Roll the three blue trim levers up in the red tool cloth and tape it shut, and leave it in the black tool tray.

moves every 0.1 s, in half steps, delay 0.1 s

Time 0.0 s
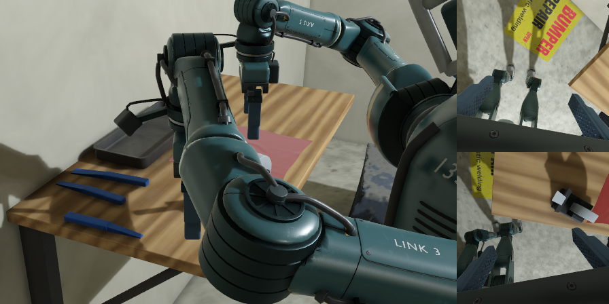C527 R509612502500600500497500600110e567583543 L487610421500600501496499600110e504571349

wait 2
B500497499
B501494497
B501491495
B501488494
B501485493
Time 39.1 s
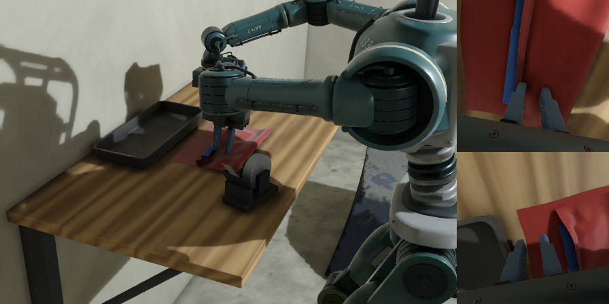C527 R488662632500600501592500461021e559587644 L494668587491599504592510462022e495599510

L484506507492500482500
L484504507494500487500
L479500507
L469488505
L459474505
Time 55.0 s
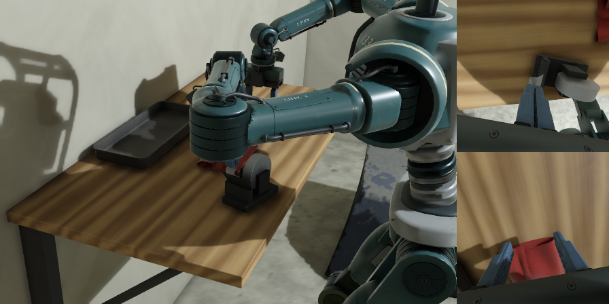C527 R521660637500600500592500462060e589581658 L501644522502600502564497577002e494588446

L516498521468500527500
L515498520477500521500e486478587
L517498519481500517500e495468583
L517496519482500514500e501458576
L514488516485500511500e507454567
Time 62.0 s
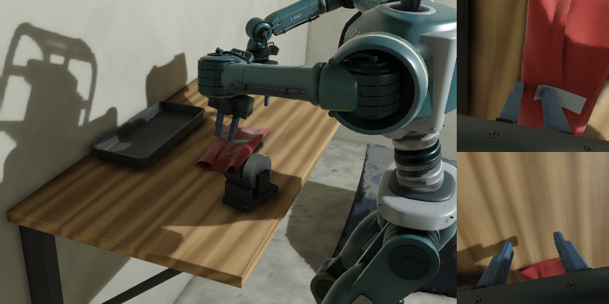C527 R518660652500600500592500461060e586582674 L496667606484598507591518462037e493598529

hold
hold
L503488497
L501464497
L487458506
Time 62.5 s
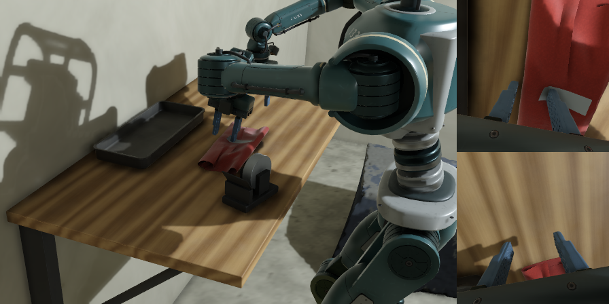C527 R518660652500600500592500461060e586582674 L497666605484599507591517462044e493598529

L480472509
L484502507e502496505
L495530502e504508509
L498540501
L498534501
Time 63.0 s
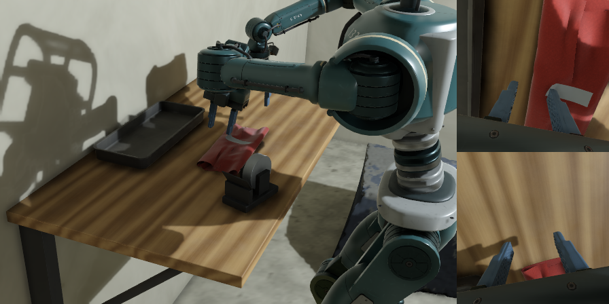C527 R518660652500600500592500461060e586582674 L493664607484599507591517462044e493595529

L496520500
L498504501
L500482500498500495500
L505458498495500489500
L528460485494500487500
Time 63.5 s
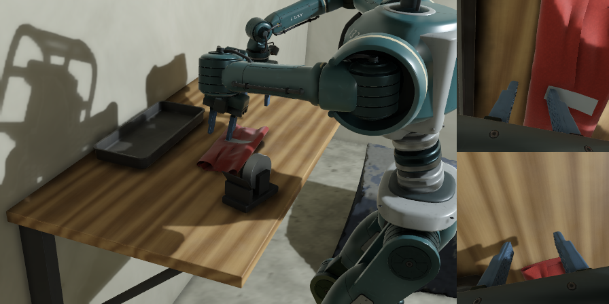C527 R518660652500600500592500461060e586582674 L493666607486599506591515462044e494597530

L555480476494500487460
L568494470495500489460
L568502470496500491460e495500489
L557514475494500492500e499502498
L544526481495500493500
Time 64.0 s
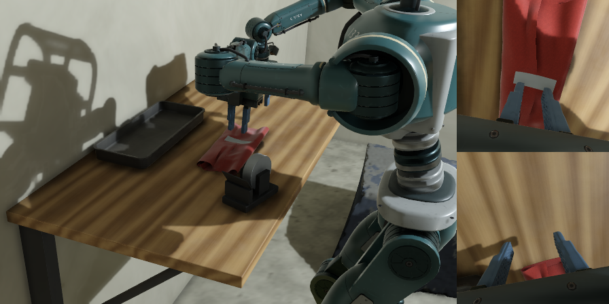C527 R518660652500600500592500461060e586581674 L508661600498600501592503461018e492596527

L525538491498500496500
L505540498
L502540499
L500532500
L500524500
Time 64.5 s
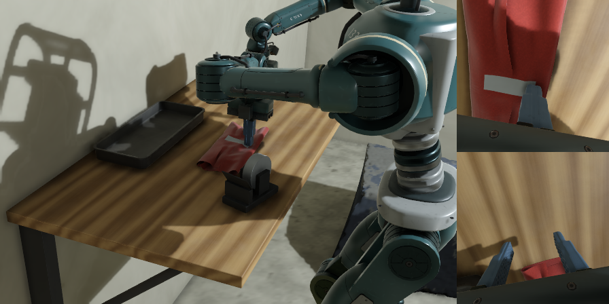C527 R518660652500600500592500461060e586582674 L513670598500600500592500461000e493601527

L498504501
L500474500
R498500495500500500540 L500446500
R489500470500500500540 L500430500
R481500441500500500540 L498426496500500500532
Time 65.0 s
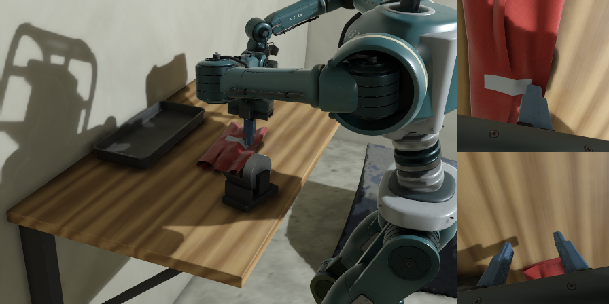C527 R518660651500600500592500461068e585582673 L513664598500600500592500461000e492597527

R474500426500500500537 L497428479e487454481
R473500424e445492480 L498434455
R475500428 L497456423
R474500426 L494474398
R476502425 L493486385
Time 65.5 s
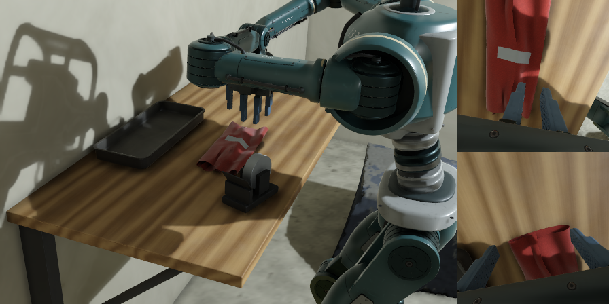C527 R511660631500600501592500461110e570581667 L512648586500600500592501461032e486588512

R474500426 L493486385
R474500426 L495486384
R475500428 L494486387
R475500428e447496460 L494486387
R475502428e448496455 L495486384
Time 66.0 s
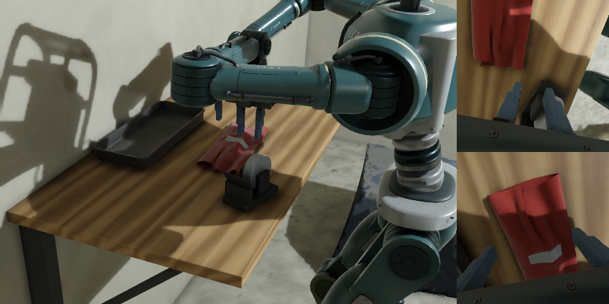C527 R504661611500600501592500461110e555581658 L511644554499600501592501461032e485586480

R475500428 L495486384
R476500432 L494488393
R486500458 L497492434
R494500487
L498500501497500499500
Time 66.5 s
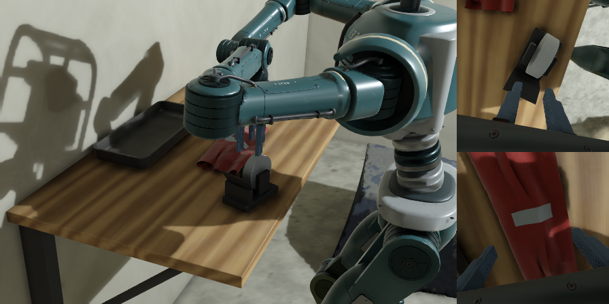C527 R499661595500600501592501461110e546581649 L510641530499600501592501461032e493586457

hold
R502504499
R504524498499494498500
R504546498499490498500
R502548499500492500500
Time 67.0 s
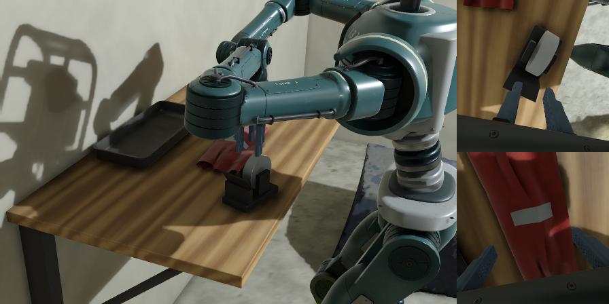C527 R499663595500600500593500463110e546582649 L510641530500600500592500461032e492586457

R500536500
R500532500
R500530500
R500518500
hold
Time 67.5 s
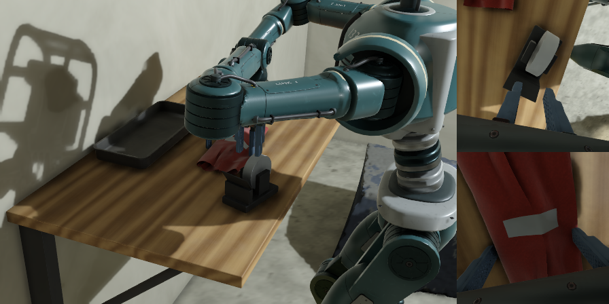C527 R499672595500600500594500466110e544588647 L510641530500600500592500461032e492586457

hold
R501512502500500500460
R501510502500500500460
R502508499501500502460
R503506501501500502490
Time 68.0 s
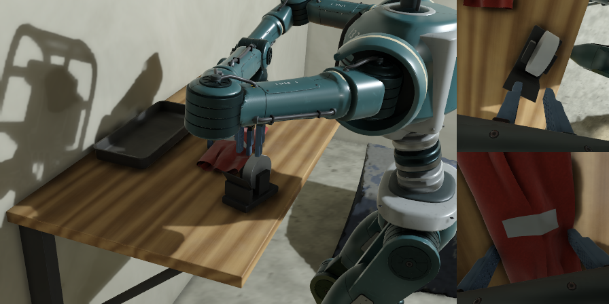C527 R500672595501600500594499466089e544588647 L510641530500600500592500461032e492586457

R499504503501500502490 L500500500
R497504503501500502490
R500504500501500502490
R498504501501502502490
R498498501501500502490
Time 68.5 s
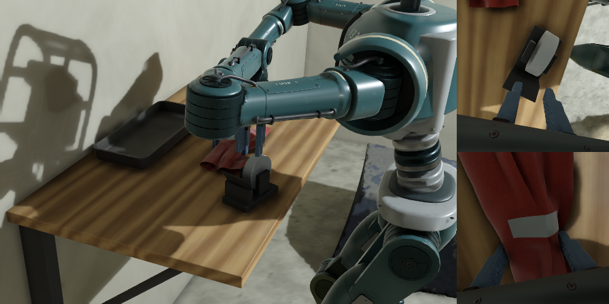C527 R500672595501600500594499466069e544588647 L510641530500600500592500461032e492586457

R499494503501500502490
R499488503501500502490
R498480501499500503490
R496472502
R500470500500500500500
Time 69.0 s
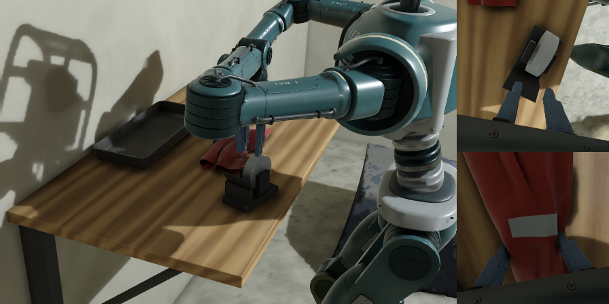C527 R500669595500600500594500466066e545587648 L510641530500600500592500461032e492586457

R498460501
R498458501502500499490
R500472500e502478499
R500490500500500500500
hold
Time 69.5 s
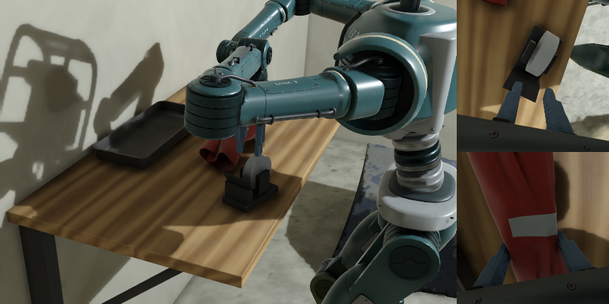C527 R499661595500600500594500466065e546581649 L510641530500600500592500461032e492586457

hold
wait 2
R498462501
R490428502
R461430511502500505500
R429454518504502509500
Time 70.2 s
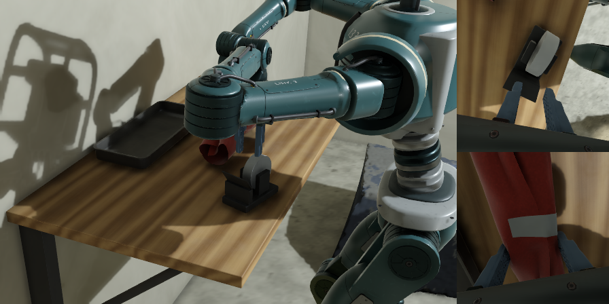C527 R497651596499600500594501466065e547576649 L510641530500600500592500461032e492586457

R409478522505502511500
R400492526506502513500
R400496526506502515500
R398496527505502515500
R396496526505502515500
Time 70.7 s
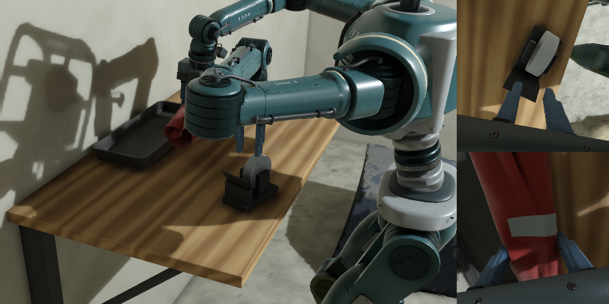C527 R475647602490599504593511465065e541578642 L510641530500600500592500461032e492586457

R396496526506502515500
R397496528506500515500
R405496527506500513500
R439498516504502509500
R476500504
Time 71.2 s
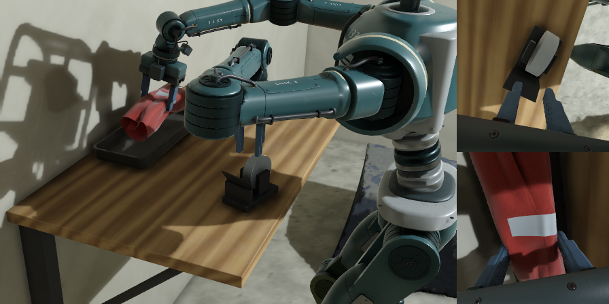C527 R446645609478597509590524464065e531585622 L510641530500600500592500461032e492586457

hold
R501500502
hold
hold
hold
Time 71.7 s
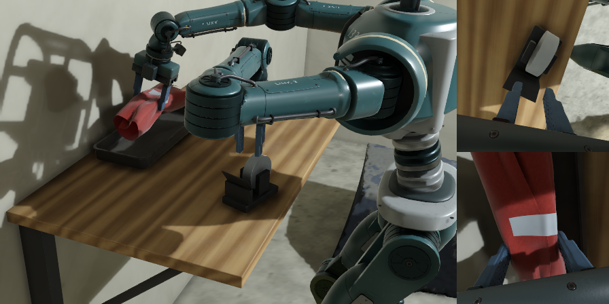C527 R445645610476597509590526464065e531585622 L510641530500600500592500461032e492586457

hold
hold
hold
hold
R500504500
R502528499
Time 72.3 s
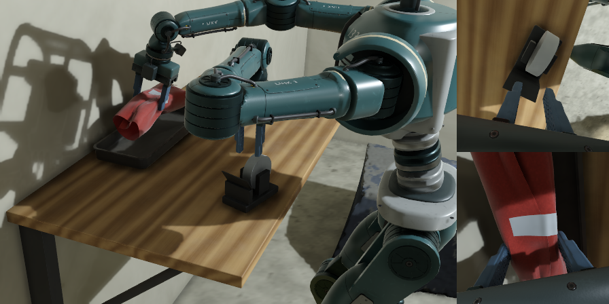C527 R445645610476597509590526464065e531586622 L510641530500600500592500461032e492586457

R502554499
R502564499
R502562499
R501558497
R500552500
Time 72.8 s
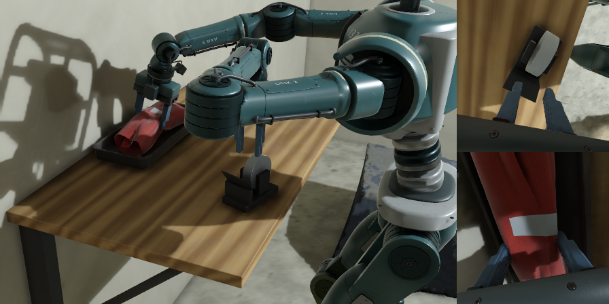C527 R445662609476597510590525464065e530594620 L510641530500600500592500461032e492586457

R500540500
R500530500501500502519
R500514500
hold
R502506499499500498500
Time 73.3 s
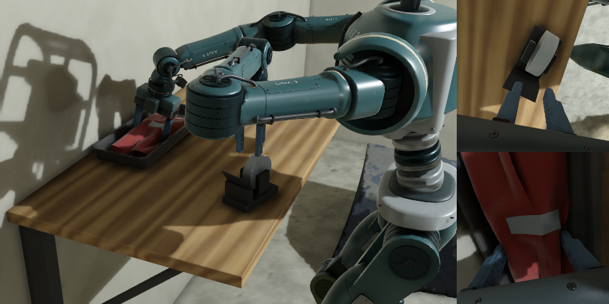C527 R445667610475596510589527464081e530598619 L510641530500600500592500461032e492586457

hold
R502506499
R502504499
hold
hold
R502502499
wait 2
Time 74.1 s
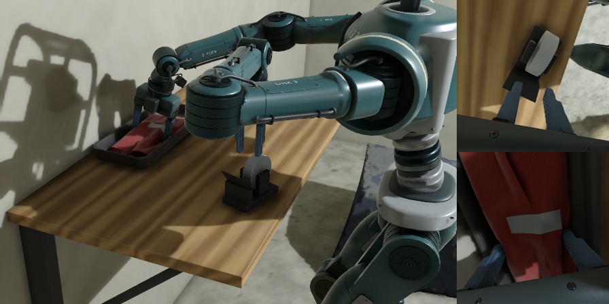C527 R445667609476597509590526464084e530598619 L510641530500600500592500461032e492586457

R507476497
R513450494
R515436495e509444535
R521436493e512444532
R537434495e520444546
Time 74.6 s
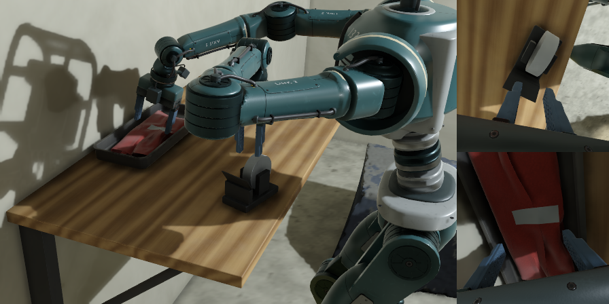C527 R448657608476597510590526464084e532588626 L510641530500600500592500461032e492586457

R556430493
R569428494
R577428492
R579430491
R576434493
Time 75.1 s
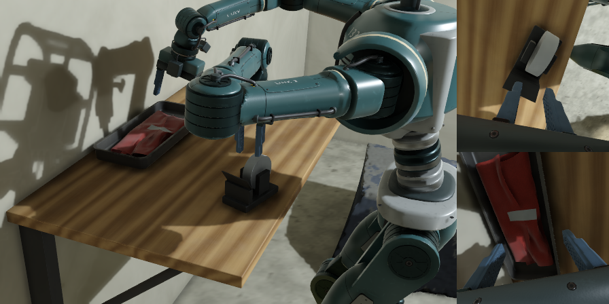C527 R465638606475596510589527464084e543571642 L510641530500600500592500461032e492586457

R549458496
R517486499
hold
hold
hold
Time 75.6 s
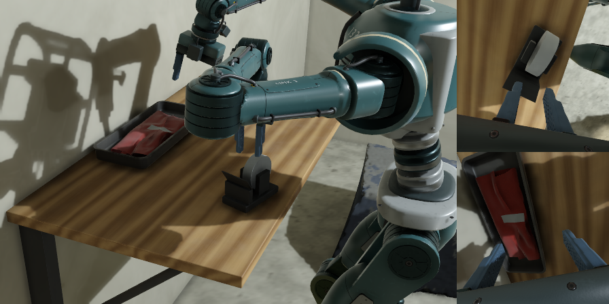C527 R473631606476597510590526464084e546568645 L510641530500600500592500461032e492586457

hold
hold
hold
hold
hold
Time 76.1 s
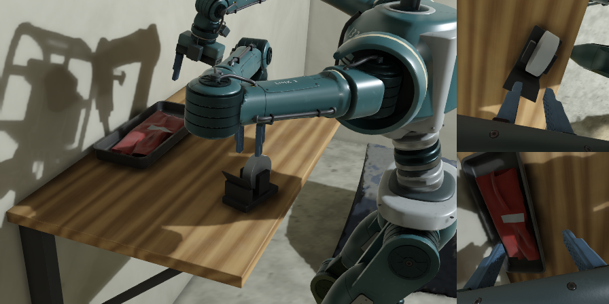C527 R473631606476597509590526464084e546568645 L510641530500600500592500461032e492586457

hold
hold
hold
hold
hold
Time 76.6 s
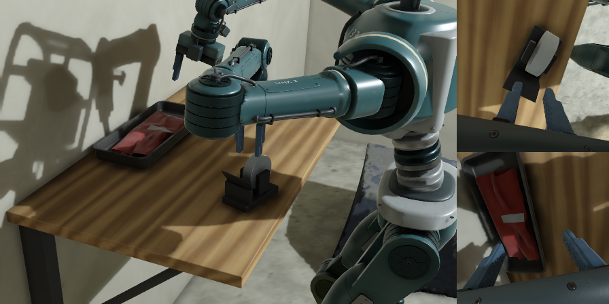C527 R473631606476597509590526464084e546568645 L510641530500600500592500461032e492586457

done
